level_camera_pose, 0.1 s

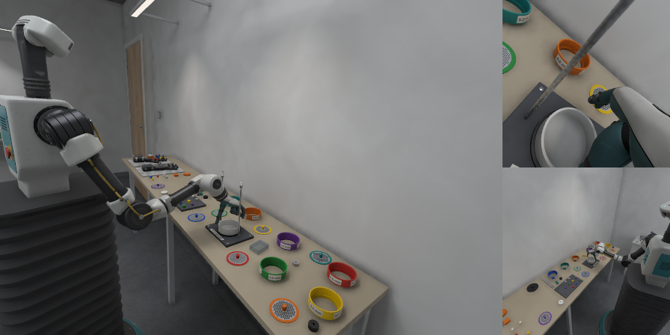R -65 534 1032, 2 100 -2, 80 -1 60, 96, tips 17 -19 120, 22 112 122, 4 114 124, -10 43 56, -22 42 51. Base. Camera 609, 2 26 97, 100 -7 0
R484633508502600498580499560096t500500500i500500500m500500500r500500500l500500500 B500500500

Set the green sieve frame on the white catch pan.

R480632504502600498580500559096i500502498r500499500
